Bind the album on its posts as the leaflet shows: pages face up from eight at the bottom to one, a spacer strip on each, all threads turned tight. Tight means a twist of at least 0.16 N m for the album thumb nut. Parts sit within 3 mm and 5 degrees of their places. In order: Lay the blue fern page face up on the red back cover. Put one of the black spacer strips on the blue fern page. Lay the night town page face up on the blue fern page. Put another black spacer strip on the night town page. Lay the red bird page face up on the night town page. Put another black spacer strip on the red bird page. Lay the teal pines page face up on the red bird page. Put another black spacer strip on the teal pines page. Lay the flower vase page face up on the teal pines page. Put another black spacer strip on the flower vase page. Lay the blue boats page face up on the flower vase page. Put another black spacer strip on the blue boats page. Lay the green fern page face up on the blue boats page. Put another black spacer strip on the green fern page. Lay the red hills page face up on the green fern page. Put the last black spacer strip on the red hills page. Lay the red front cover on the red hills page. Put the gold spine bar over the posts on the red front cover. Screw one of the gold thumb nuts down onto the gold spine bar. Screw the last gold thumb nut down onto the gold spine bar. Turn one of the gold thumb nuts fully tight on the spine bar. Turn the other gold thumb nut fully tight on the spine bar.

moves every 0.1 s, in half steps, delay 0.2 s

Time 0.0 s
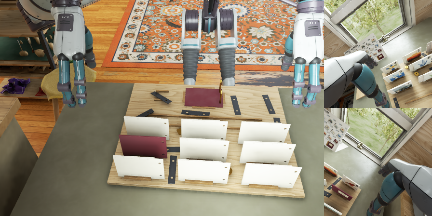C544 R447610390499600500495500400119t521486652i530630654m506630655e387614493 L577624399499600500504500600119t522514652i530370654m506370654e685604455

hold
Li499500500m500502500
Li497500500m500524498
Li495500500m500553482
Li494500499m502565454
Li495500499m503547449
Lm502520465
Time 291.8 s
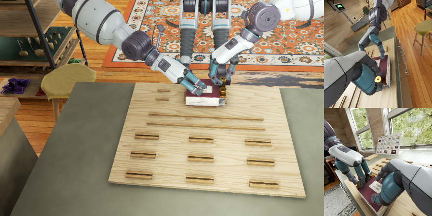C544 R521672458570570514534485407050t522523653i530593654m506593654e386598534 L545670464500600500593500537017t521464653i533426654m509427654e675576492

Rt491495499
hold
Rm501500500
hold
hold
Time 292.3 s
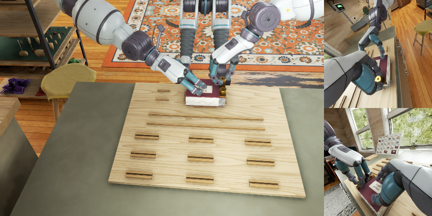C544 R521672458570570514534485407050t522522653i530593654m506593654e386599534 L545670463500600499593500537015t521463653i534427654m509428654e675576492

L499500498500508500500e494484496
L499500498500518500500
Rt491496500m499500500 L497500499502522499500
Rm499500500 L497500499502524499500
Rm499501501 L498500501501524502500t501477493
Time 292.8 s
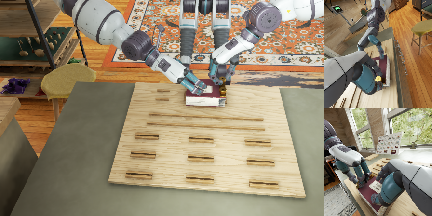C544 R521672458570570514534485407050t522523653i530593654m507593654e386599534 L545670463500600499595501531015t522463653i534427654m509428654e674573491

L498500501501524502500t500474491i497512495m499510495
L499500503502524499500t500471490i497513495m499511495
Rt491496501 L498500501502524499500t500470489i497514494m499512494
L498500501500524500500
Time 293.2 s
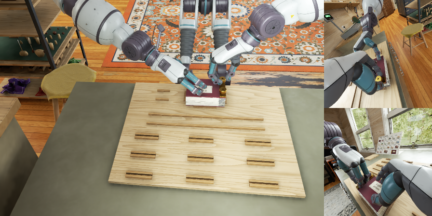C544 R521672458570570514534485407050t522523653i530593654m506593654e386598534 L545670463499600500599501514015t523463653i534427654m508429653e673571490

Rt491497500 L499500503500524500500m500511495e494514494
Rm499501500 L499500503500518500500
L497500503502514499500t497472490
Rt492496499 L499500503502510499500
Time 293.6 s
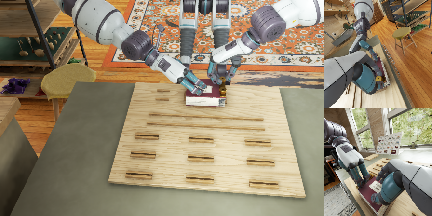C544 R521672458570570515534485407050t522523654i530593654m506593655e386598534 L545670463499600500600501497014t525462653i533426654m508430653e672574489

L499500503500510500500t495471490m500510495
Rt492496500 L499500503500510500500
Rt492496500 L499500503502508499500
L499500503502508499500t493471489
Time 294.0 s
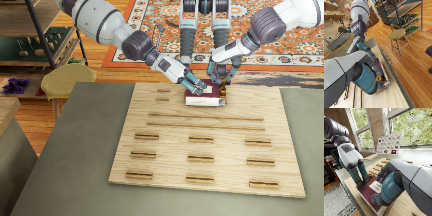C544 R521672458570570515534485407050t522523653i530593654m506593654e386598534 L545670463499600500599501490014t526462653i533426654m508431653e672576489

L499500503500510500500
L499500503500510500500
L498500501500510500500
L498500501500508500500t492471489i498514495
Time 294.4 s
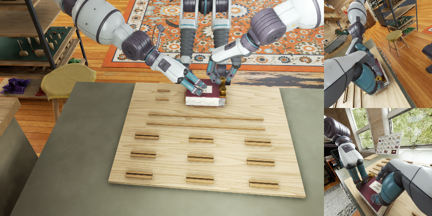C544 R521672458570570515534485407050t522523653i530593654m506593654e386598534 L545670463499600500599501484014t526462653i533426654m508430653e671577488

L498500501502508499500
L498500501502514499500e491506493
L498502501500522500500t490471489
L498500501500518500500
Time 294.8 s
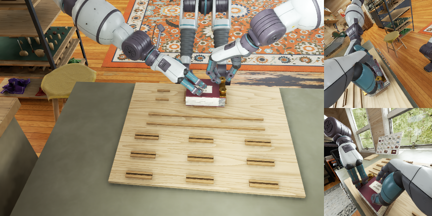C544 R521672458570570514534485407050t522523653i530593654m505593654e386598534 L545670464499600500598501479013t526462653i534427654m508430653e671578488

hold
R499502498500500500500m500501500 L499502498500498500500
Lt489471488
Rt494496500
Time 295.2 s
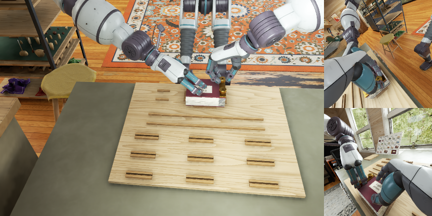C544 R521672458570570515534485407050t522523653i530593654m506593654e386598534 L545670463499600500595501469013t526462653i534427654m508430653e670580487

Lt502474491
Rt496497500m500499500 Lt510480494i497515495
R498504501t496497500 L502500499500500500500t517484496i497513495m500509495
hold
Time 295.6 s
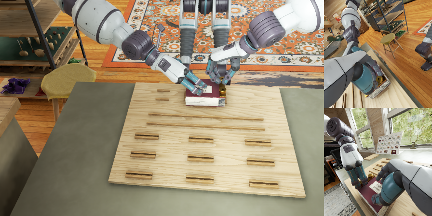C544 R521672458570570515534486407051t520522653i530593654m505594654e386597533 L544670463499600500596501471000t506450647i534427654m508433653e670580487

hold
Rt496498500
Rt497498500 L503504503t514485495i496513495m499507496
Lt512494499i498506498m499500499
Lt508509504i499496500m500488502
Rt498498500 Lt506519505i500489501m500482503
